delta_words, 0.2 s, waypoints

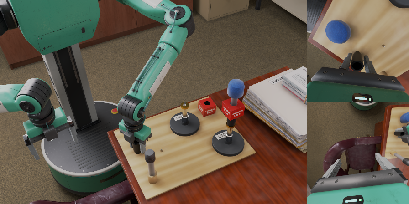R -343 789 635, 1 100 0, 86 0 50, 110. L -121 1001 787, 0 100 0, 82 0 -57, 39. Camera 1036, -4 70 71, 100 6 0

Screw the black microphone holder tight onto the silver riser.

R right 0 L right 0 tipaway 0 close 31
